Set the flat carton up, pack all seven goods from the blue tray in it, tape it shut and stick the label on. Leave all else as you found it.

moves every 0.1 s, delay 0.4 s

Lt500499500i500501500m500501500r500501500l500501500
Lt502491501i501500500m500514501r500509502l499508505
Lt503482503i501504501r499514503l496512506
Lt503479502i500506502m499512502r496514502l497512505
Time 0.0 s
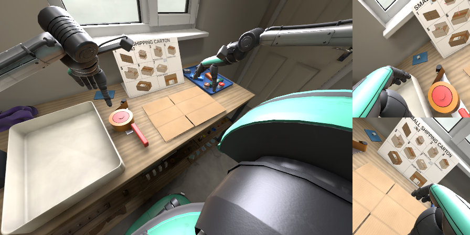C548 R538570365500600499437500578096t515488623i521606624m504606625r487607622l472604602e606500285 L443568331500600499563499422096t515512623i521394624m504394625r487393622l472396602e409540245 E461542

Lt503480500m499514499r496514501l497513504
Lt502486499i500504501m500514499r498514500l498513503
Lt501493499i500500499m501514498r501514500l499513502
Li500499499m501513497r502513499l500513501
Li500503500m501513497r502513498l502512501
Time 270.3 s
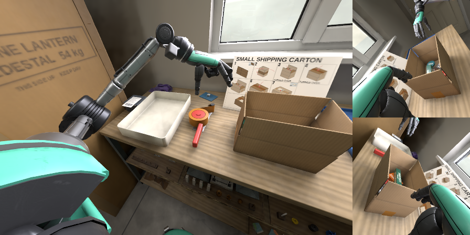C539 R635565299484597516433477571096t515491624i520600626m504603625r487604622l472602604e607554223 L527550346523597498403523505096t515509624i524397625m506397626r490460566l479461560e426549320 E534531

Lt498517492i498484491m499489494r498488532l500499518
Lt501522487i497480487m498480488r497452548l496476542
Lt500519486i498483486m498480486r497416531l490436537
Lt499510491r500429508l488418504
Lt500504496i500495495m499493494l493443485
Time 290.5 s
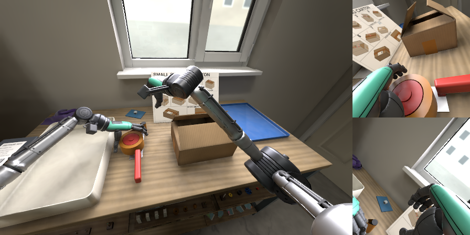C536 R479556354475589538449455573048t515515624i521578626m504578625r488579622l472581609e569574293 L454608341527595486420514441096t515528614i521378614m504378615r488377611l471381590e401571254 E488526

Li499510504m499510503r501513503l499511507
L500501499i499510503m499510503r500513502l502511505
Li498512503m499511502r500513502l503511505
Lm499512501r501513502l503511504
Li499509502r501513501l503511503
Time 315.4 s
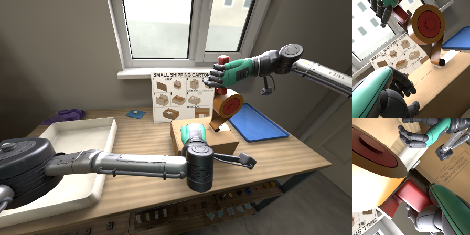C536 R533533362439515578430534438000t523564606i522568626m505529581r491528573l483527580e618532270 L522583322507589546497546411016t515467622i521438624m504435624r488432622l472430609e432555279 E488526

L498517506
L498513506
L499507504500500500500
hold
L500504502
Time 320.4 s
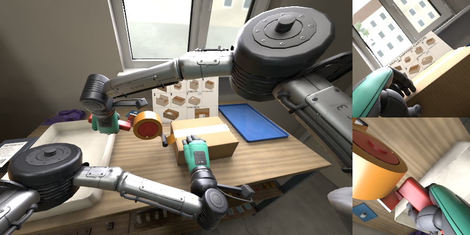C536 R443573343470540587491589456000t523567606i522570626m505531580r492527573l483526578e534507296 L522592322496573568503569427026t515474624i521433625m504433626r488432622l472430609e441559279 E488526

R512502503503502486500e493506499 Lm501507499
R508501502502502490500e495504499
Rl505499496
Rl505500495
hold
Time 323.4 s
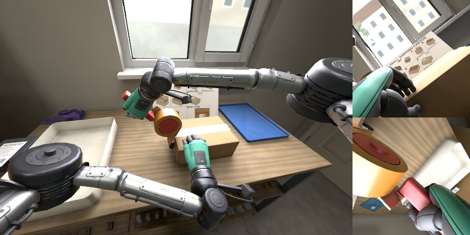C536 R467559348461534585459577451000t523567606i521570626m505531580r492527573l484525575e574520301 L523592322497573569503569427027t515474624i521433625m504432625r488432622l472430609e441559279 E488526

R500449498497500510500e511490495 L501479492m500497501
R513444502497500512500e520494494 L503480489m500493502
R515448503497500512500e519495493 L505483488m500493501e502496501
R509468502498500507500e511497496 L503491492m500496501e504498501
Re504498498 L500498497
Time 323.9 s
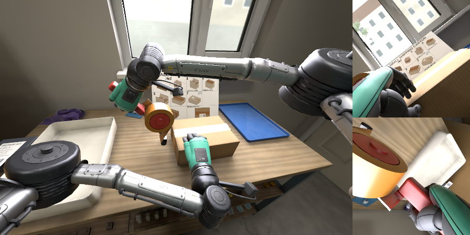C536 R459549346458533585455574449000t523567606i522570626m505531580r492527573l484525575e569516301 L523588321497574567503567426022t515474624i521433625m504441623r488432622l472430609e441557279 E488526

hold
hold
hold
L501499499
R501499498 L501499499
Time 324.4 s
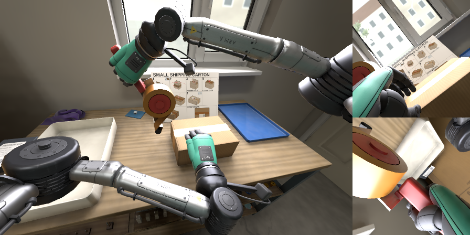C536 R463529347453528584443563447000t523567606i522570626m505531580r492527573l484525575e576514299 L524581317497574567503567426026t515474624i521433625m504433625r488432622l472430609e441555280 E488526

R500499497 L502499499
hold
hold
R503499499495495506500 L493500503495498499500t500501501i500498500m500498500r500499500l500499500
R505499500492490513500 L484501507490497498500t500507501i500493500m500493500r500493500l500493500
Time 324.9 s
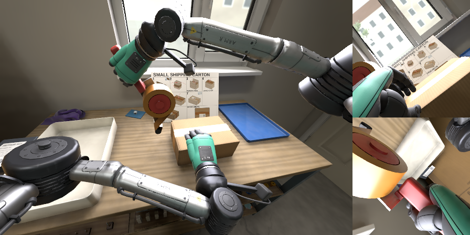C536 R463529347453528584443563447000t523567606i522570626m505531580r492527573l484525575e576514298 L524581317497574567503567426026t515474624i521433625m504433626r488432622l472430609e442555280 E488526

R506499500491488516500 L480502508488496498500t500512500i500488500m500488500r500489500l501488500
R502497497490488517500 L479501508488496498500t500516500i500484500m500485500r500485500l501484500
R494491490489489520500 L475500508487497497500t500517500i500483500m500484500r500483500l501486499e477500496
R487486484488490522500 L471500506486498496500t500518500i500483500m500482500r500483500l500487498e472499494
R485482483487492523500 L469499504486498496500t500515500i500483500m500482500r500486499l500488496
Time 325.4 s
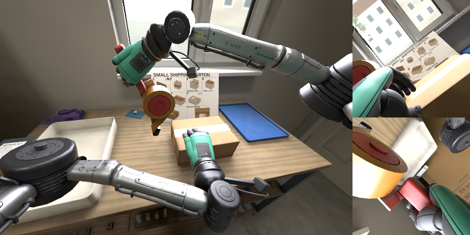C536 R464529346445528579441554440000t523567606i522570626m505531580r492527573l484525575e580519299 L521581318496579561506561421031t515476625i521430625m504430626r488430622l472428609e439556279 E488526

R487479485487494524500 L467497503487498496500t500517497i500484498m500482499r500487499l500488495
R490477489486496524500 L466496502488498495500t500517494i500484494m500483495r500483496l499484491
R493476493485498524500 L465496500489499495500t500518492i500486493m500485493r500482494l499483488
R496477498484501524500 L464495498490500494500t502516492i500486492m500486492r500483492l500488491e465498482
R498479502484503523500 L463493497490500494500t499509494i500488492m500491494r500490494e465496480
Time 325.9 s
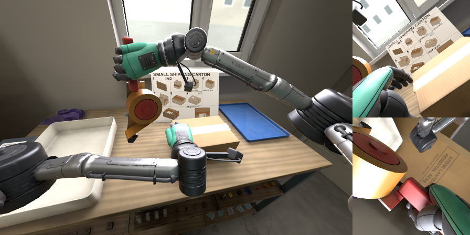C536 R460523340423516562440516421000t523567606i522570626m505531580r492527573l484525575e583536300 L507582321499592540513539409084t515502625i521403626m504404626r488404622l473405607e426557276 E488526

R500481506483505522500 L462492496491500494500i500493495l500496496e466496477
R502483511482507522500 L462492495493500495500t499501499i500494495l499497497
R505488515481509521500 L461491494494500495500i500498498
R508493519481510519500 L461490493494501494500
R510500522480512516500 L461489492495501495500
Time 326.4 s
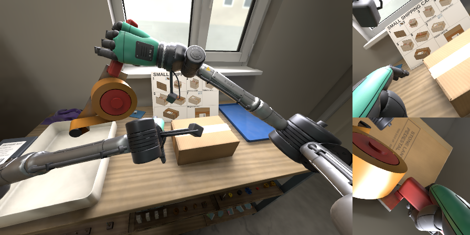C536 R456510338419496559445468423000t523567606i522570626m505531580r492527573l484525576e579552299 L488580320508598520518518403096t516527615i521383619m504380617r488380613l472385594e407557267 E488526

R511507524478513515500 L462488491497501495500
R513514524477513513500 L463487491498501495500e474488463
R513521524477513511500e494515494 L464487491498501496500e477486463
R514527524476515509500e494515494 L466487492499501497500e481486463
R513533522475515508500e496509496 L467488492500502497500
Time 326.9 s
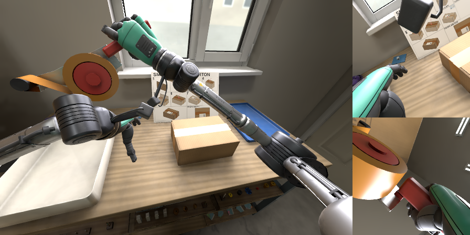C536 R461506349435494576454424455000t523567606i522570626m505531580r492527573l484525576e574564297 L466575316519598508518504402096t515527614i521379615m504379616r488379612l472385594e387554247 E488526

R513538518475514507500e498506497 L469488492501502497500
R514543516474514505500e498508497 L471487493501502498500
R514548511474513502500e498508496 L474487495502502498500
R513552505473512501500e499509495 L477488496502502499500
R512553499473511500500e499509495 L481488497503502500500
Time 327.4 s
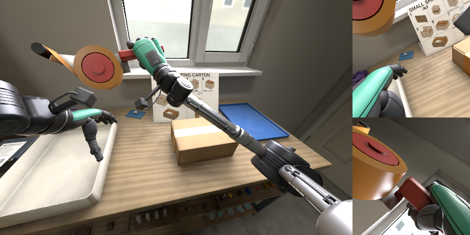C536 R468520362454517587462407498000t523567606i522570626m505531580r492527573l484525576e572570295 L449569312526596506516502401096t515527614i521379615m504379616r488379612l472384594e378548231 E488526

R511554494474510499500e499509495 L484489498503503500500
R510554491475509498500e499509494 L486490500503503500500
R510551489475507498500e499509494 L489491501503502501500
R509545485477506498500e499509494 L492492501503502502500
R508540482479505497500e500508494 L495492501503503502500
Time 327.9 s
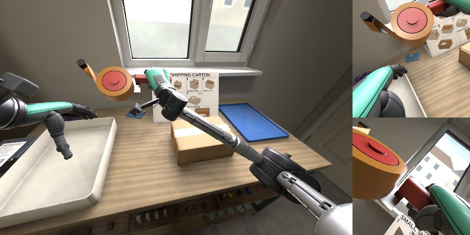C536 R476548367472556578471417548000t523567606i522570626m505531580r492527573l484525576e572575292 L436562310529595508512505401096t515527614i521379615m504379616r488379612l472384594e374542216 E488526

R507537481481504497500e501507494 L497493502504503501500
R506535482482503498500e501507494 L500494504503502501500
R504521488488502499500e501505497 L512496515502501501500
Re501502499 L525498528
L533500536
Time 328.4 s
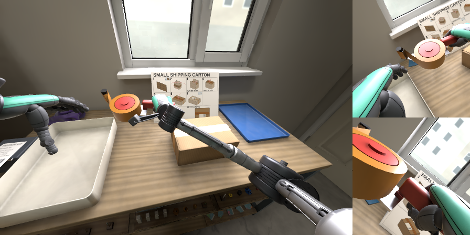C536 R481577359485585551475447581000t523567606i522570626m505531580r492527573l484525576e571580289 L430558310528595512506511401096t515527614i521379615m504379616r488379612l472384594e374539211 E488526

R500498501 L535499539
R500498500499500502500 L536499538
R500498499500500503500 L535499537
R500498499500500503500 L534500536
L531500533
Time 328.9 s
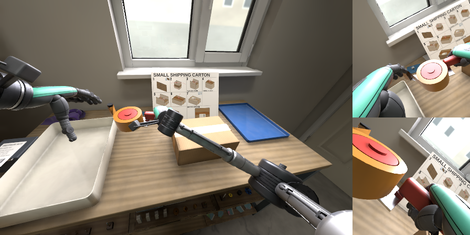C536 R483587353490592537476462589000t523567606i522570626m505531580r492527573l484525576e571581287 L439556321527595514504514401096t515527614i521379615m504379616r488379612l472384594e377545227 E488526

L519500520
R501498499500500502500 L506499507
R500497498
hold
hold
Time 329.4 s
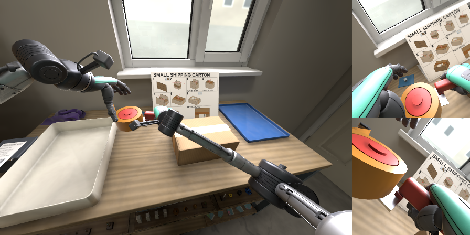C536 R483587354489592537476462589000t523567606i522570626m505531580r492527573l483525576e571582287 L458556342527595514504514401096t515527614i521379615m504379616r488379612l472384594e392550255 E488526

R500499500499500502500
hold
L499500500
hold
hold
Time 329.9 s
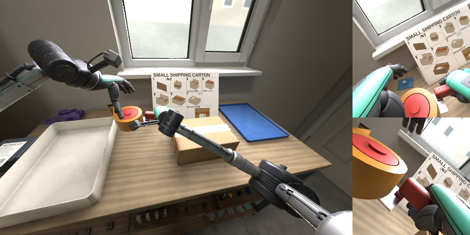C536 R483587353488592537476461589000t523567606i522570626m505531580r492527573l483525576e571582287 L458556343527595515504514401096t515527614i521379615m504379616r488379612l472384594e392550256 E488526

hold
L500510502501502500500e497502496
L500520504502504500500
L500525503
L500525502501502499500
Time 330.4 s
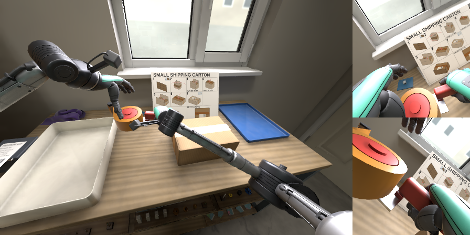C536 R483587353488592536477462589000t523567606i522570626m505531580r492527573l483525576e571582287 L458556343527595515504514401096t515527614i521379615m504379616r488379612l472384594e392550255 E488526

L501525501
L500523500
L500514499
hold
hold
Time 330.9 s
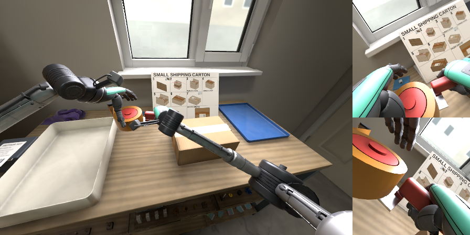C536 R483587353488592536477462589000t523567606i522570626m505531580r492527573l483525576e571582287 L458569345528595515499516401096t515527614i521379615m504379616r488379612l472384594e391555252 E488526

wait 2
Lt492500500i501505504m500505505r499505504l496503503
Lt486492503i501509505m500509504r499513505l499508507
Lt488483507i501513506m500512504r499513505l498509507
Lt488500498i500513505m500513503r500513504l496511507
Lt491502497i500513504m500511503r500513503l497511507
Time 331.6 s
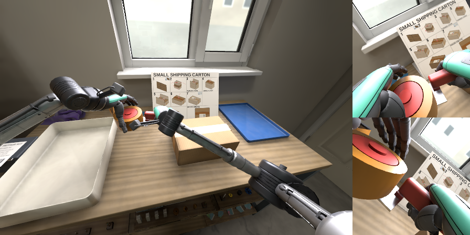C536 R483587353488592536477462589000t523567606i522570626m505531580r492527573l483525576e571582287 L458573345528595516500516401096t515527614i521379615m504379616r488379612l472385594e390556251 E488526

R500497498l506500494 Lt494494501i500513503m500510502r500513502l499511506
Lt499483507i500514503m499511502r501513502l502511504
Li500514502m499512501r501513501l502509503
Lm499512501r501513501l502506502
Lt499485505l502507501
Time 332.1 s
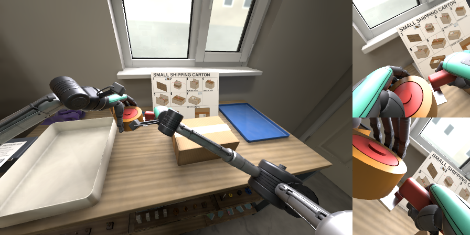C536 R483587353488592536477462589000t523566606i522570626m505531580r492527573l483525575e571582287 L458573345528595516500517401096t496523615i522397623m504397622r487400620l467402606e390556251 E488526

Li500512502l502507501
Ll502507501
R500498500501500501500t501509493i499491498m500500496r499500497l503500497
Rt501503498i500497500m500500499r500500499l501500499
Rt501500500i500501500m499500500r501500500l499500500
Rt500499500i500502500m499501501r501501500l499501500
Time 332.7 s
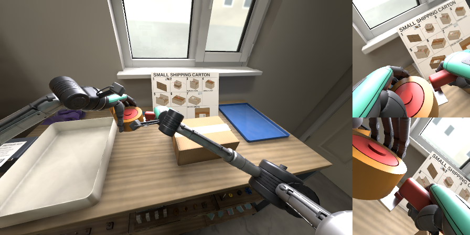C536 R483587353488592536476462589000t523566606i522570626m505531580r492527573l483525575e571582287 L458573345528595516499517401096t497522616i522398623m504398623r487402620l469413609e390556251 E488526

Rt500499500m500502500r500502500l499501500
Rt499499500i500502500m500503501r499502501l500501501
Rt496485509i500505500m500508515r498512520l497509514
Rt494464515i500510499m501526533r496534539l493542532
Rt492449514i499513499m502532533r495547539l493562528
Rt493458508i499508499m500530523r497537523l496543516
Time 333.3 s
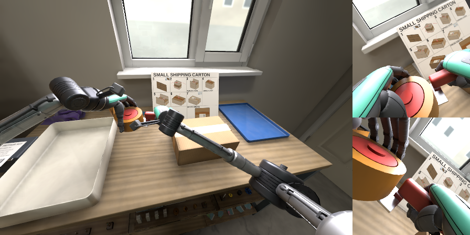C536 R483587354488592537476461589000t524563607i522572626m504532582r492527575l479526576e571582287 L458573345528595516499517401096t498521617i522398623m504398623r487402620l469413609e390556251 E488526

Rt497479502m499521510r500521507l499515502
Rt499495500m499518506r501511502l500505500
R500500499i500499500m499513504r500508501
Rm500508502r500505501l499505499
Rm500504501
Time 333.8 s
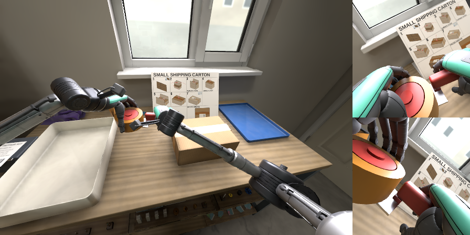C536 R483587354487592537476461589050t515511624i521585625m505567620r487574620l473582610e571582287 L458573345528595515500516401096t499521617i522398623m504398623r487402620l469413609e390557251 E488526

Rt500499500l500501500
Rl500501500
hold
hold
hold
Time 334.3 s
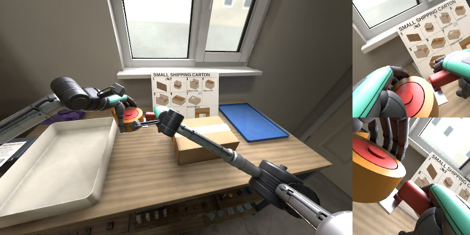C536 R483587353487592537477461589060t515509624i521584625m504584625r488584622l472587609e571582287 L458573345528595516500516401096t499521617i522398623m504398623r487402620l469413609e390557251 E488526

R501496498r500501500
R503480492
R505461485
R506452482e497485512
R506450484e495482514
R505450486e491480515
R504449488499500500500e487479516
R504449489e485477516
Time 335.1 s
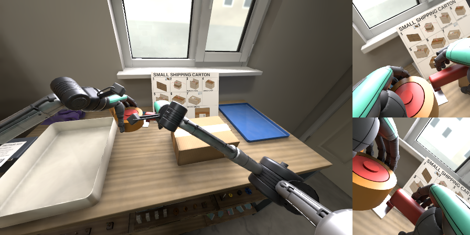C536 R485574348487592537477461589060t515509624i521584625m504584625r487585622l472587609e571578290 L458573345528595516500516401096t499521617i522398623m504398623r487402620l469413609e390556251 E488526

R504453489e486477514
R502470493
R501489497
hold
hold
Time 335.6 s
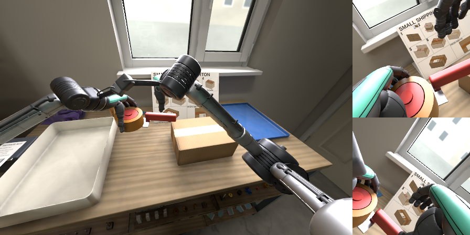C536 R487549343487592537476461589060t515509624i521584625m504584625r487585622l472587609e566569296 L458573345528595515500516401096t499521617i522398623m504398623r487402620l469413609e390556251 E488526

hold
hold
hold
R499499500
hold
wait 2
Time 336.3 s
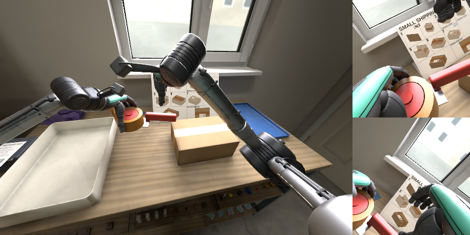C536 R487545342487592537476461589060t515509624i521584625m504584625r487585622l472587609e564565298 L458573345528595516500516401096t499521617i522398623m504398623r487402620l469413609e390556251 E488526

L500502499500509500500
L499507498500518501500
L497509498500523501500
L497509498500524500500
L498509499500525500500
L499510498500525500500
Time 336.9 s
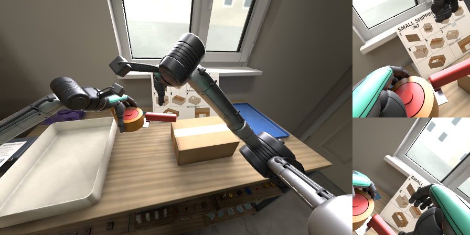C536 R487544342487592537476461589060t515509624i521584625m504584625r487585622l472587609e564565298 L458574345529595514494516401096t499521617i522398623m504398623r487402620l469413609e390557251 E488526

L499510498500525500500
L498510498500525500500
L498509498500526500500
L499510498500526500500
L499510498500525501500
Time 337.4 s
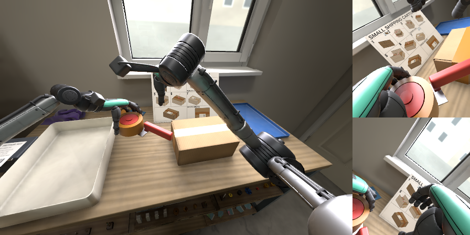C536 R487544342487592537476461589060t515509624i521584625m504584625r487585622l472587609e564565298 L457580343531595500452516414096t499521617i522398623m504398623r487402620l469413609e391559251 E488526

L499510498500525501500
L499509498500524500500
L500509498500521500500
L500515499500512501500e512496510
L500520499
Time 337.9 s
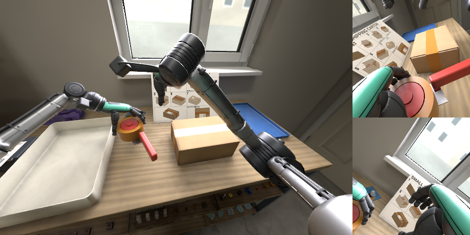C536 R487544342488592537476461589060t515509624i521584625m504584625r487585622l472587609e564565298 L456586342528595485418516446096t499521617i522398623m504398623r487402620l469413609e400560260 E488526

L499522499
L500520500
L500517500
L500514500
L500511500
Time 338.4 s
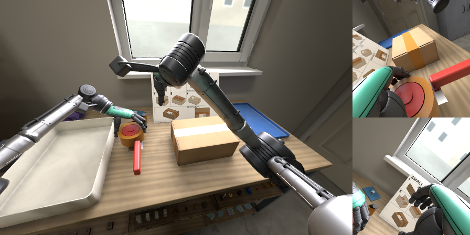C536 R487544342487592537476461589060t515509624i521584625m504584625r487585622l472587609e564565298 L456594341522595477405515472096t499521617i522398623m504398623r487402620l469413609e408559267 E488526

L500509499
L500508499
L500507500
L500504500
hold
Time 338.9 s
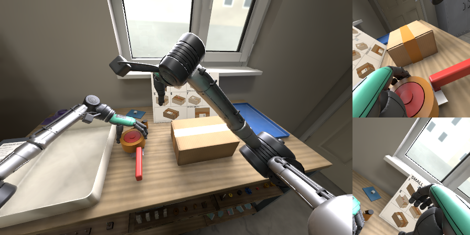C536 R487544342487592537476461589060t515509624i521584625m504584625r487585622l472587609e564565298 L456604341522595477405515471096t499521617i522398623m504398623r487402620l469413609e410563266 E488526

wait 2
L500500499t498493502i500506501m500506500r500506501l501503501
Lt499500500i500501500m500501500r500500501l499500500
Lt500501499i500499500m500499500r500499500l500499500
Lt500502498i500499500m500499500r500499500l500499500
L501499500t500502498i500499500m500499500r500499500l501500500
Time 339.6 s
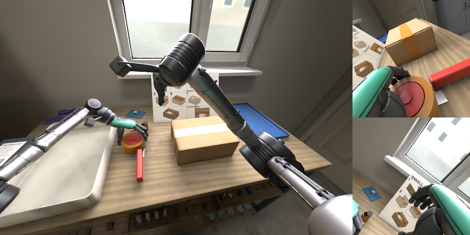C536 R487544342487592537476461589060t515509624i521584625m504584625r487585622l472587609e564565299 L456607341522595478405516471096t499521617i522398623m504398623r487402620l469413609e410564266 E488526

L501496500i500499500m500498500r500498500l501499500
L500482500t505504499i499498501m500490498r501489499l500490496
L500466500t514506496i499484493m500486495r501484495l502480490
L500459499t511508495i499484491m500487493r501483492l502476485
L501461499t509503498i500490493m500492495l502484489e494484502
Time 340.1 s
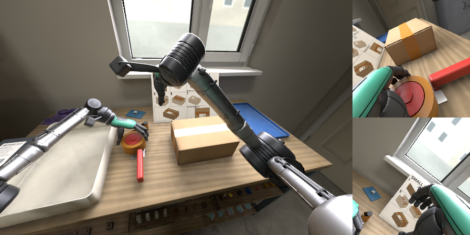C536 R487544342487592537476461589060t515509624i521584625m504584625r487585622l472587609e564565298 L456607341522595478405515471096t499527613i522394622m504395623r486399620l469411609e410564266 E488526

L500476500t504499502l501490492
Lt506496503m500499499
Lt500496502
Lt500496502
R503500499t500503500i500497500m500497500r500497500l500497500 L497498499501499499500i500503502m500503502r500503502l501503503
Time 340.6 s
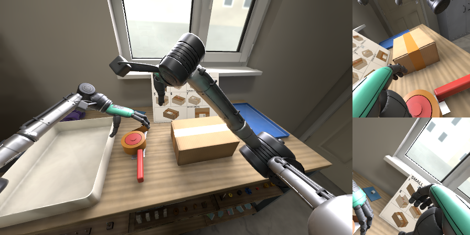C536 R487544342487592537476461589060t515509624i521584625m504584625r487585622l472587609e564565299 L456589341522595478405515471096t513533611i521379614m504379616r487379613l471384593e407558267 E488526

R516503498498495497500t500504500i500498500m500499500r500495500l500495500 L482493498505493498500t500494504i500509506m500508506r500509506l501508507
R531507496496489495500t501515499i500493500m500496499 L464488498509486497500t500488507i500512508m500512508r500512508l501512509
R542509495495485493500t500501500i500499500m500499500 L451485498511481495500i500512507m500512507r500512507l500511508
R547511495494484493500t500511499i500493500m500495500 L446484497512479494500t501492504i500513505m500513504r500513504l500509506
R549511495494483492500t499496500i501500500m500498500 L444486497513478494500t500496503i500513504m500512502r500513501l500508505e466502453
